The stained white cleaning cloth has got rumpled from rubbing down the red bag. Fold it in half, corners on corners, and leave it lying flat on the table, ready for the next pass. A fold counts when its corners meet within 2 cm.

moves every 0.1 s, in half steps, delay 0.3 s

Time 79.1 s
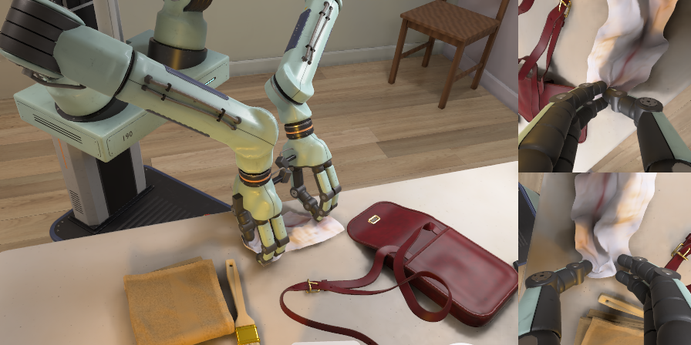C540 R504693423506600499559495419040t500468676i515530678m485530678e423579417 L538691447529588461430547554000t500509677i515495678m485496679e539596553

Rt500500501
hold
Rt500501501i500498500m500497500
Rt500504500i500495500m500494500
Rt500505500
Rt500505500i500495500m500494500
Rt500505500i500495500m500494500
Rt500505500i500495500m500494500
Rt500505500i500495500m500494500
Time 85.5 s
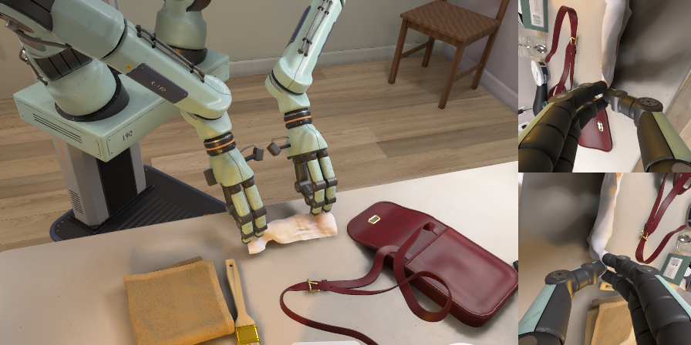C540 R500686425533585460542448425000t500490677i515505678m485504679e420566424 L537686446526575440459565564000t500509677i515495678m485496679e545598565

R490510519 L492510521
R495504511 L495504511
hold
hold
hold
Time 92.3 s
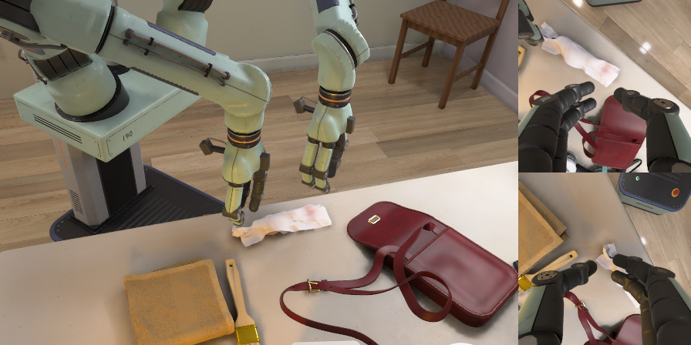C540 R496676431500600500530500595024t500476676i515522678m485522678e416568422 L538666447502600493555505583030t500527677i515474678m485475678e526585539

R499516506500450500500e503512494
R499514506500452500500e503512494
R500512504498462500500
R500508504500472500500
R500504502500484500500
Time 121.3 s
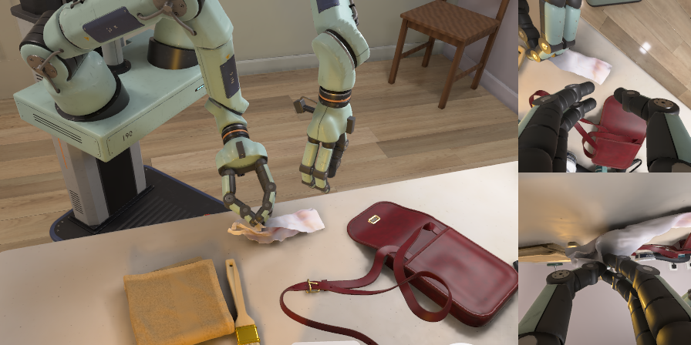C540 R503682432527537411596485523000t500491677i515506679m485504678e467573459 L538666447502600493555504583030t500527677i515474678m485475678e526585539

R497508508468502484500e550574617
R497506506477504489500e530560587
R498504502487502493500
hold
R500498500
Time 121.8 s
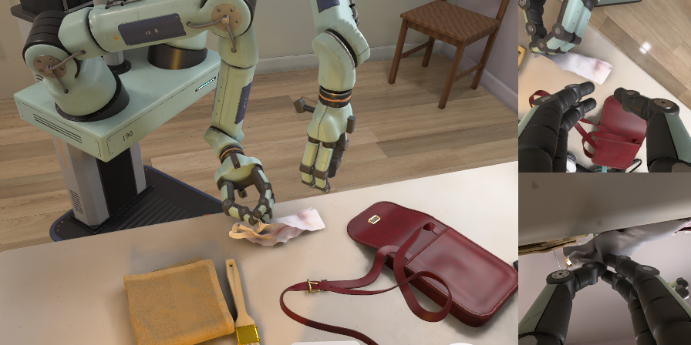C540 R503684434529501404593478528000t500491677i515506679m485504678e486594490 L538666447502600493555505583030t500527677i515474678m485475678e526585539

hold
hold
hold
hold
R500504502
R498508504e504510518
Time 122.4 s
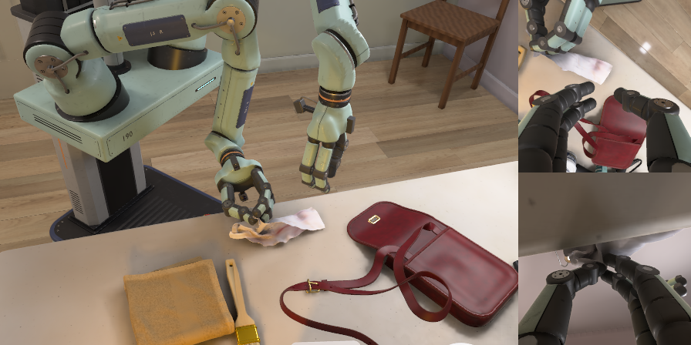C540 R502684435529497404593477529000t500491677i515506679m485504678e488598495 L538666447502600493555505583030t500527677i515474678m485475678e526585539

R499512506e505514526
R499514508e505516526
R497514510e503516526
R496512515e503514526
R496510519e503512524
R496508519e501510528
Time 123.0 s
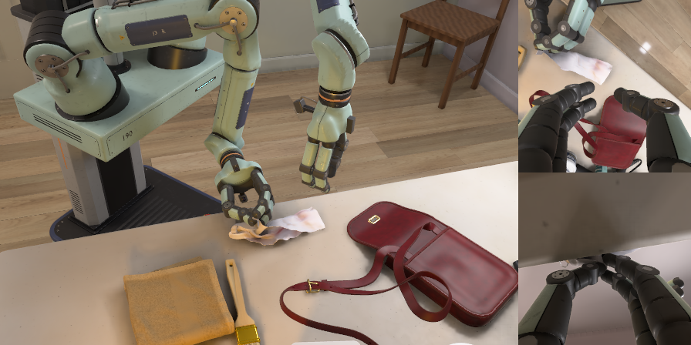C540 R502686436529497404593477529000t500491677i515506679m485504678e489600499 L538666447502600493555505583030t500527677i515474678m485475678e526585539

R496508521e501510522
R494508521
R494508519
R494508519502502502500
R496506519
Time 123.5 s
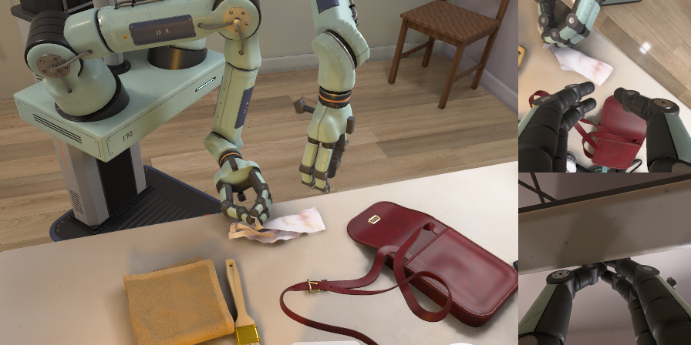C540 R501689440529497404593477529000t500491677i515506679m485504678e490603506 L538667447502600493555504583030t500527677i515474678m485475678e526585539

R496506517504500502500
R495506513
R497504508
R499502506
hold
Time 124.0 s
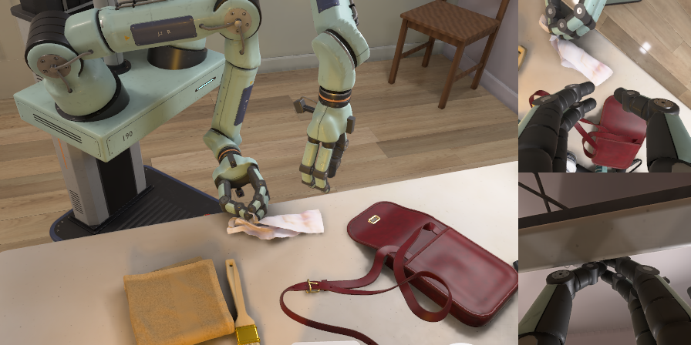C540 R500691445528499404593477528000t500491677i515506679m485504678e490604508 L538666447502600493555505583030t500527677i515474678m485475678e526585539

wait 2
Rt500519490i500484492m500487493
Rt500504495i500499496m500501497
Rt500487499i500515499m500517500
Rt500481500i500520499m500518500
Rt500479501i500521500m500523501
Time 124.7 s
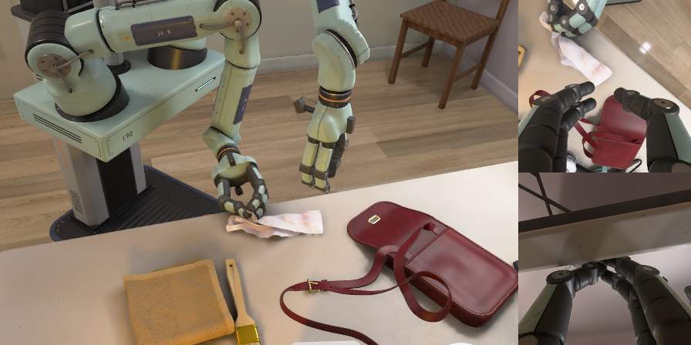C540 R499692447528499404593477528000t500491677i515506679m485504678e490604509 L538666447502600493555505583030t500527677i515474678m485475678e526585539

Rt500489501i500511501m500513501
Rm500506500
Rm500501500
hold
hold
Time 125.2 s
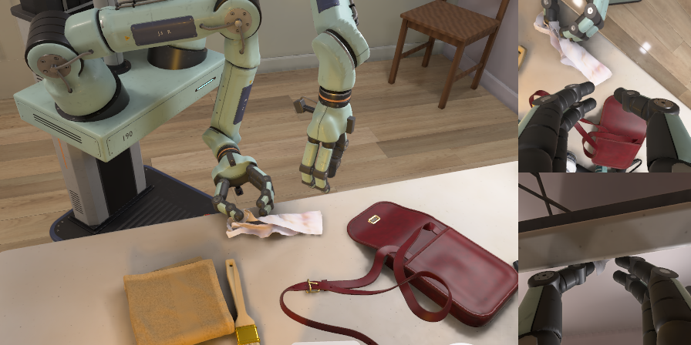C540 R499692446528499404593477528032t500472676i515526678m485526678e490604509 L538666447502600493555505583030t500527677i515474678m485475678e526585539

R500494498504500502500
R499486494507500505500
R499478492509500507500
R499472492511500511500
R499468490515498512500
R497468488517498512500
R496472486526498513500e459410444
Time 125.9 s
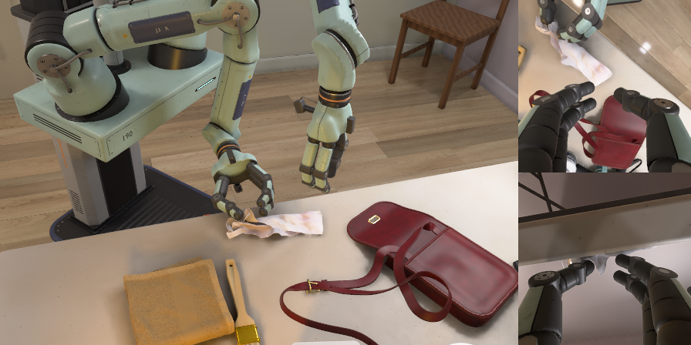C540 R499690445528504404594479527033t500471676i515527678m485527678e488598506 L538666447502600493555505583030t500527677i515474678m485475678e526585539

R497476488532498514500
R496478486538500516500
R494480487540500516500
R496482486540498516500
R494482487542498517500
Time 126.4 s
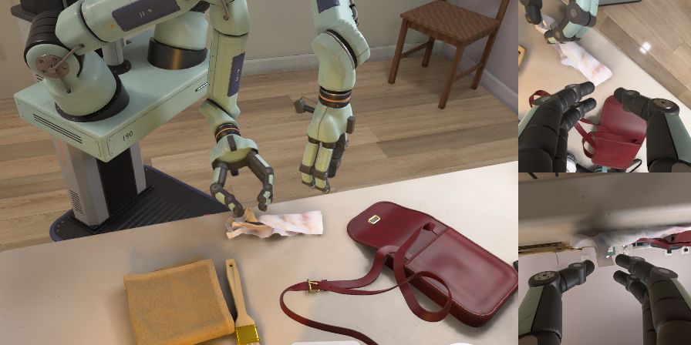C540 R499683443528523407596485525033t500471676i515527678m485527678e479577493 L538667447502600493555505583030t500527677i515474678m485475678e526585539

R494482485542498517500
R496482484546498517500
R496484484550496518500
R496488482550496516500
R496494482546496515500
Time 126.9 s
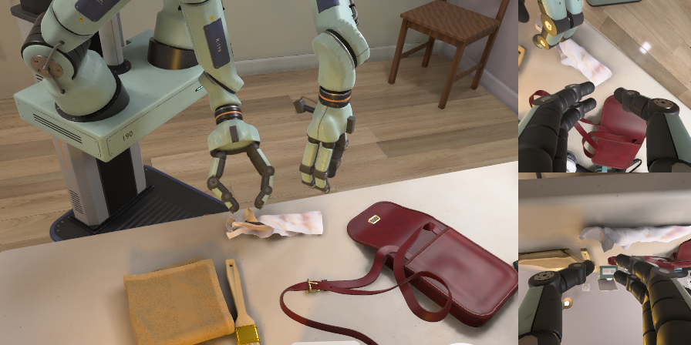C540 R497679440522561424597492522033t500471676i515527678m485527678e456555468 L538666447502600493555505583030t500527677i515474678m485475678e526585539

R496500486544496515500
R498502486542496513500
R498502486540496512500
R496504484540496514500
R496504486540496514500
